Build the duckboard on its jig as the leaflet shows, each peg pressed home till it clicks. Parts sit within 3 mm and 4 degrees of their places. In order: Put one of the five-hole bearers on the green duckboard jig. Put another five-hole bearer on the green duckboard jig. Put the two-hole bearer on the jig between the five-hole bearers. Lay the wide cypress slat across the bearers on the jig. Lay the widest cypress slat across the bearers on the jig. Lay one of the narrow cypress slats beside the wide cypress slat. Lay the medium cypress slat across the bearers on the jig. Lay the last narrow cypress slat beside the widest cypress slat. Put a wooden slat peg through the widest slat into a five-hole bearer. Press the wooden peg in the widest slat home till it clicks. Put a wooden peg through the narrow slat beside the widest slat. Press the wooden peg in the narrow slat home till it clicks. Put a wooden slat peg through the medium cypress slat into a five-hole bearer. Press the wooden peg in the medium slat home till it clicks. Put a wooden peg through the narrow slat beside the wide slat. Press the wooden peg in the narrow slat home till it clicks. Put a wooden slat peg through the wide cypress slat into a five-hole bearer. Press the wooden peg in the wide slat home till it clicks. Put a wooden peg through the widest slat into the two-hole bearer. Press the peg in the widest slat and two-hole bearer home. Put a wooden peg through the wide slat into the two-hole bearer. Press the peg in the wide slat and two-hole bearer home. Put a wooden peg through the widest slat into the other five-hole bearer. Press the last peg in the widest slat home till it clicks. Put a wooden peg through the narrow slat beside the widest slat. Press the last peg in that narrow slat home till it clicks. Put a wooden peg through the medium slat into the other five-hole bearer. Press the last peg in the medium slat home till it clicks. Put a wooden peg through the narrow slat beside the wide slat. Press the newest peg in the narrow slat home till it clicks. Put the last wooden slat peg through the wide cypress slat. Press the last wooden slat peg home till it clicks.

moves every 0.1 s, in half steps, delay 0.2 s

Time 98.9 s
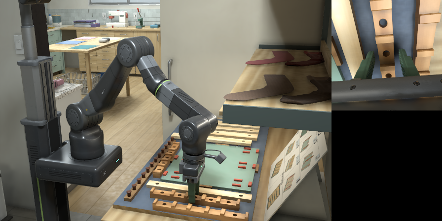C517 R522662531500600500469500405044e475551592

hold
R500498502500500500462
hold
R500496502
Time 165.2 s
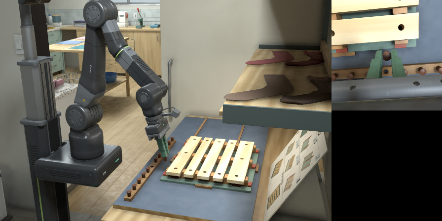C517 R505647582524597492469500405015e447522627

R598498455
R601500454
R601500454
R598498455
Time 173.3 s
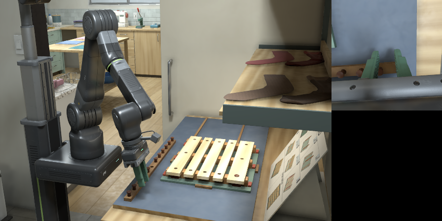C517 R476652539524597493469501405027e441527603

R474508496
R492502501
hold
hold
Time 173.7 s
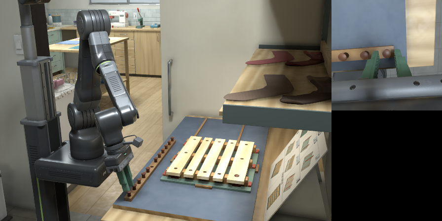C517 R469654537525597492469500405027e438528601

R500498502
hold
R500504502
R500516502
R500522502
R500518502
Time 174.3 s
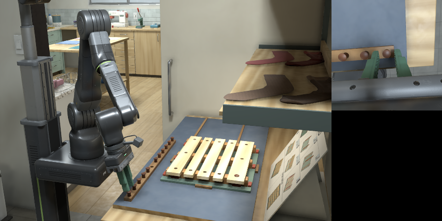C517 R469655537525597492469500405027e439528600

R500510502
hold
hold
R500498502498500500473
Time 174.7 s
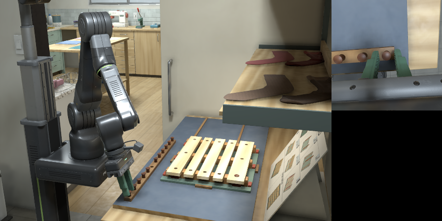C517 R469659537524597492469500405027e440529598

hold
R500498502500500500500
hold
R500496502
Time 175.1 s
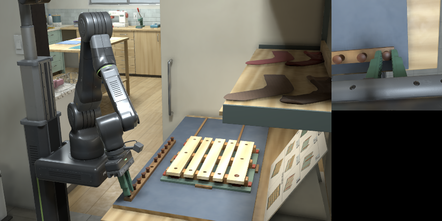C517 R469659537525597492469500405015e440529599

R499484504
R501468504
R517450507
R539444512
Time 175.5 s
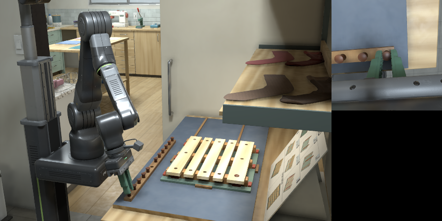C517 R469655537525597492469500405015e439528601

R569460523
R592480531
R604494533
R606498533
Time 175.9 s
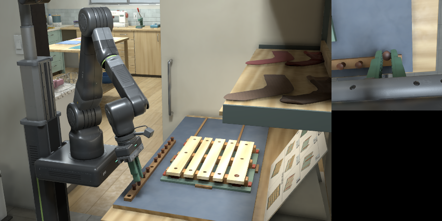C517 R483647541524597492469500405015e441526608

R604498533
R604498535
R604500535
R604498533
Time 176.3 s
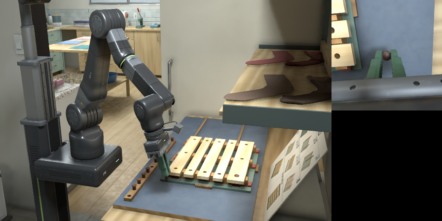C517 R505647548524597492469500405015e452528610

R604498533
R604498533
R602500533
R596500532
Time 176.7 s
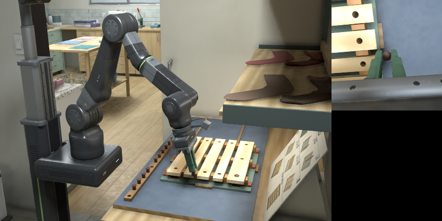C517 R529647555524597492469500405015e463533612

R575500526
R552500519
R525500508
hold
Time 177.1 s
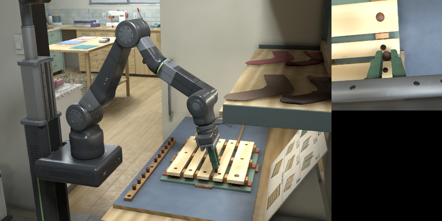C517 R546647560524597492469500405015e472538614

hold
hold
R496500501
R496502499
R496506499
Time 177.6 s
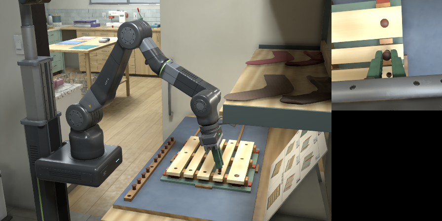C517 R547647560525597492469500405015e473538614

R498510502
R500512502
R500510502
R500512502
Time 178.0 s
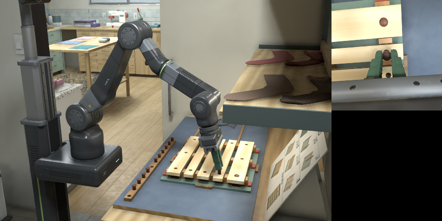C517 R546649560524597492469500405015e474539613

R498512502
R498512502
R498514502
hold
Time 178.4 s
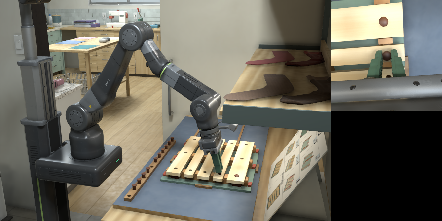C517 R546652560525597492469500405015e475540613

hold
hold
R498502502500500500510
hold
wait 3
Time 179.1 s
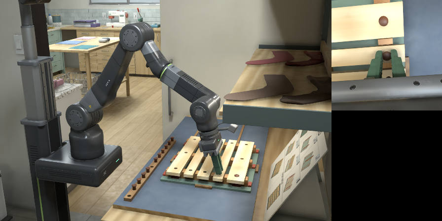C517 R546653560525596492469500405015e475540612

hold
R498492502503500507500
R498480502507500521500
R498476502509500530500
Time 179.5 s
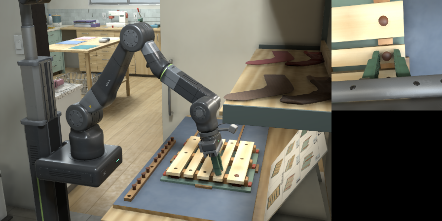C517 R546653560524597492469500405025e475541612

R498484502511500532500
R498494502508500526500
R498498502504500513500
hold
